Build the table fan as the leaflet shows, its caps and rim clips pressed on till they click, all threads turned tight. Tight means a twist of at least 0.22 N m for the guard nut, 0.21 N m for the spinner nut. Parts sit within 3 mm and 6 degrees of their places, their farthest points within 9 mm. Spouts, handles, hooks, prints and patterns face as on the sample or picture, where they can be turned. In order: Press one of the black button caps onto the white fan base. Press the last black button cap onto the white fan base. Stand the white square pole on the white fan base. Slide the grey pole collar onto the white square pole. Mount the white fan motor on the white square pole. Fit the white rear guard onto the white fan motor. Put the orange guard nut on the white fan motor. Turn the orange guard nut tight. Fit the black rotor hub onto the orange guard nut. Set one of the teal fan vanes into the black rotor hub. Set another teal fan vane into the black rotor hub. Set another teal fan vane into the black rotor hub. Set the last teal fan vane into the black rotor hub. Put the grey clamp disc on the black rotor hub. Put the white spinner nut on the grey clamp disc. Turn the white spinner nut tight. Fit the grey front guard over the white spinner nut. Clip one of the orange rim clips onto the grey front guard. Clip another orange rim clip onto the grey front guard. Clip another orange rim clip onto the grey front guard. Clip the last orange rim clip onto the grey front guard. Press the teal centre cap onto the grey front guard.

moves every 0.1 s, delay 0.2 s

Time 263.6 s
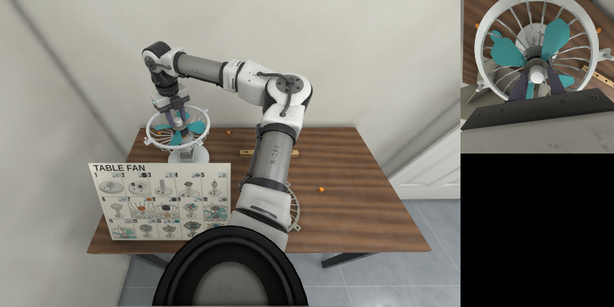C552 R453617378500600500560500580038e530560332 E500552

R500500500499443500500
R501500500500442500500
R500500500500442500500
R500500500500443500500
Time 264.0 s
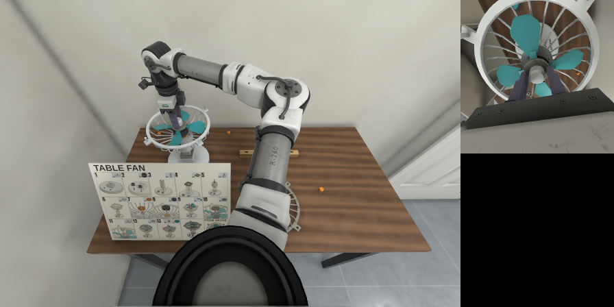C552 R453617378501600500483500599038e530562333 E500552

R500500500500443500500
R500500500500442500500
R500500500499442500500
R500500500499442500500
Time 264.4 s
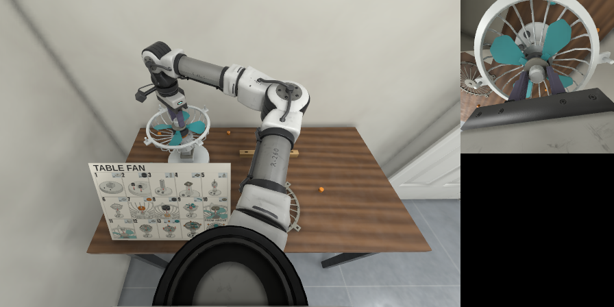C552 R453617378500600501411500546038e531564333 E500552

R500500500500442500500
R500500500500442500500
R500500500500443499500
R500500500500443499500
